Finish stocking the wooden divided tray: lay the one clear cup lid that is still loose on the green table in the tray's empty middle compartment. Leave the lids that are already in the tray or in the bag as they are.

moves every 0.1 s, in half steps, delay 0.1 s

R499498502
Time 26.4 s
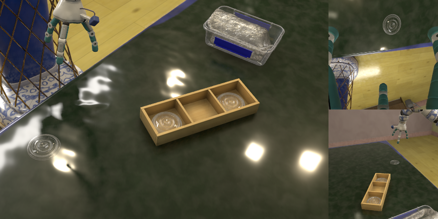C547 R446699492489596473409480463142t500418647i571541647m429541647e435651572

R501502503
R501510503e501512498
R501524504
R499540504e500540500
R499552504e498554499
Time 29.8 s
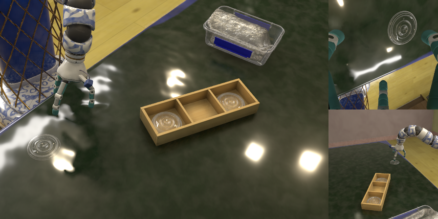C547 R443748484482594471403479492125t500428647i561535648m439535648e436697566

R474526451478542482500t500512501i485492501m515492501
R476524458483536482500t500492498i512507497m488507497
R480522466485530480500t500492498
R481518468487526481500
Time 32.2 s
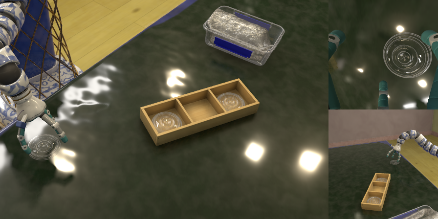C547 R430764461543587475424549542128t500428647i562536647m438536647e371732530

R499498502
hold
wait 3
R503496505
hold
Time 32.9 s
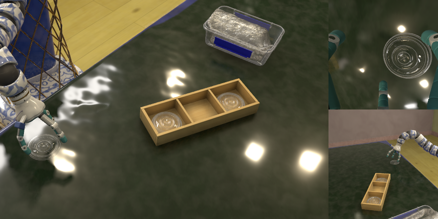C547 R430764461543587475424550542128t500428647i562536647m438536647e370732530

hold
hold
hold
R499504504
R497510503e490516491
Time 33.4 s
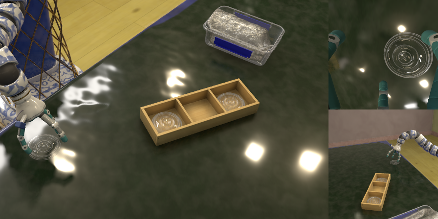C547 R430764461544587475424550542128t500428647i562536647m438536647e370732530

R497524503e485530487
R497534501e485538487
R499540502
R499534502t500507500i495497500m505497500
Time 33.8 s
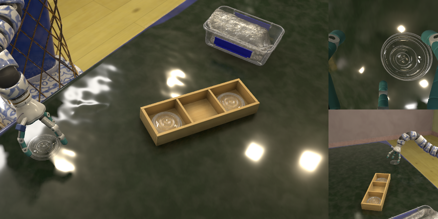C547 R430768461543587475424550542128t500428647i562536647m438536647e368736529

R501524503t500513500i490494500m510494500
R499516502t500512500i490494500m510494500
R499510504i490494500m510494500
Rt500504500i489494500m511494500
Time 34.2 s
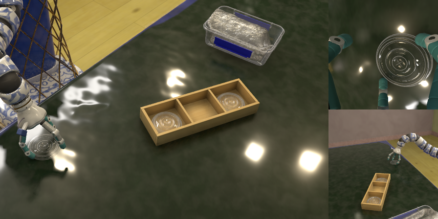C547 R430772461543587475424550542106t500440647i554530646m446530646e367740529

R497504503t500503500i500501500m501501500
Rt500505500
R497502503t500507500
R496504505t500508500
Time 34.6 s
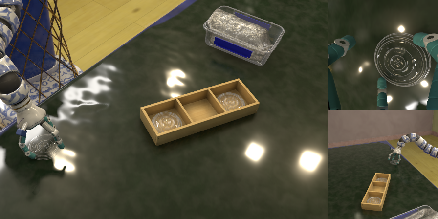C547 R429772462543587475424550542101t500445647i554528646m447528646e366740529

R496504505t500507500
R496506505t500505500
Rt500493500i496501501m504501501
R496504505t500495500i491498501m508498501
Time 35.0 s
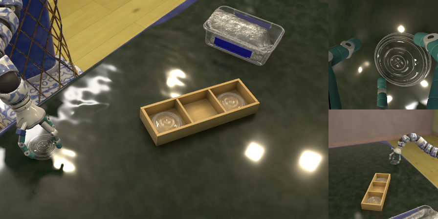C547 R429773462543587475424550542096t500453647i554528646m447527646e366740529

R497498503m509499501
R501488504
R507468504
R515448505
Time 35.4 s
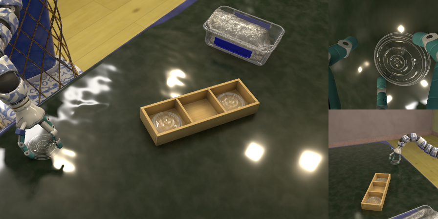C547 R428772462543587475424550542098t500447647i553527647m447527647e365740529

R534432505498500499500
R555422505497500497500
R583422510
R604428515495498496500
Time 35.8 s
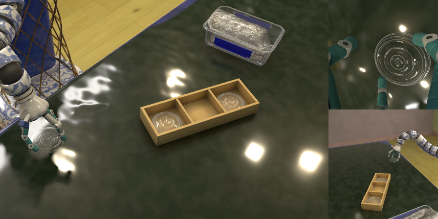C547 R434762462544586475425551542098t500447647i553527647m448527647e370734528

R620436518495498496500
R632444522493498496500
R637456526494500494500
R638464528494500494500
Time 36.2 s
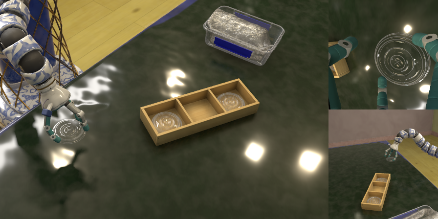C547 R453753464546585473425553540097t500447647i553527647m448527647e386727529

R641468533494500494500
R642472536492498493500
R641478540492500493500
R639484543492498491500
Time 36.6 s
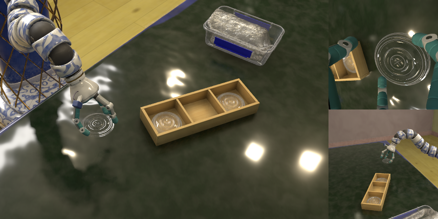C547 R475748469549582471427557538097t500447647i552527647m449527647e404724534

R638486547494500492500
R638488549494498492500
R637490551494498492500
R636492555495498490500
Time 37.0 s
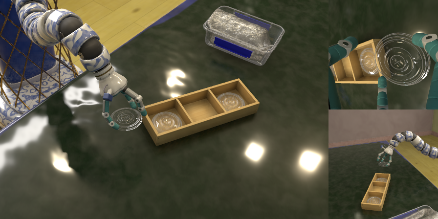C547 R496746475553579469429561536097t500447647i552527647m449527647e420722541

R635498557495498490500
R634500559495500490500
R633502564495498490500
R632500566495498490500
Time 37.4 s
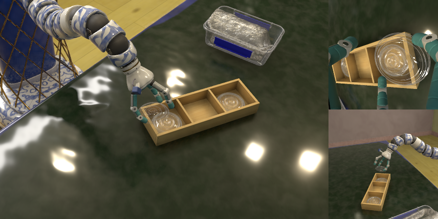C547 R518746483557576468432565534097t500447647i552527647m449527647e435720549

R629506569497498491500
R629506569497498491500
R620510571497498491500e567490551
R614510569497498489500e565488551
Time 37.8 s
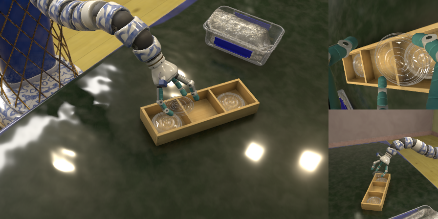C547 R538747493561573468435568532097t500447647i552527647m449527647e448716558

R596508561497500491500e556474554
R581508554497500491500e550462552
R560508541e538458544
R543510531499500496500e528464530
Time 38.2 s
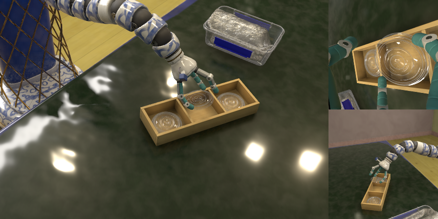C547 R554748502564569468438572531097t500447647i552527647m449527647e458712567

R525504519
hold
hold
hold
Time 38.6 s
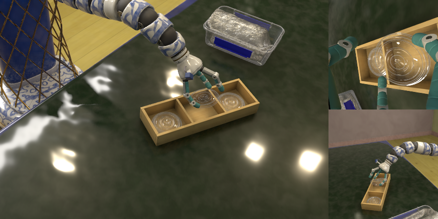C547 R558749505565569468439573530097t500447647i552527647m449527647e461708571

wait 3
R497498501
R496498499
hold
hold
R499498502
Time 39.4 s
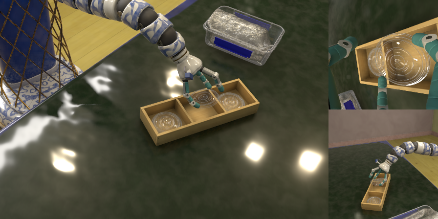C547 R558749505565568468439573530097t500447647i552527647m449527647e461708571

hold
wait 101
R497502503499496502500
R494508504501494504500
R494520506503492505500
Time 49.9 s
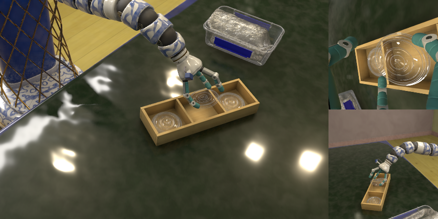C547 R558750505565569468438573530097t500447647i552527647m449527647e461708571

R494532506503494505500
R496544505
R499550504
R503550503
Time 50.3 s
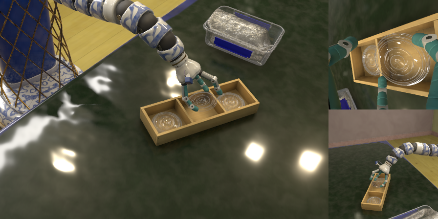C547 R557755505565571471436571529097t500447647i552527647m449527647e460710569

R510546503e508488496
R514538502
R513530500
R509520499
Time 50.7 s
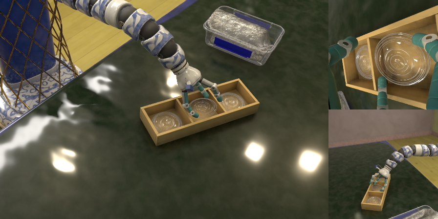C547 R559762506564571471435571529097t500447647i552527647m449527647e461710569

R507510498
R504506501
hold
R497502501
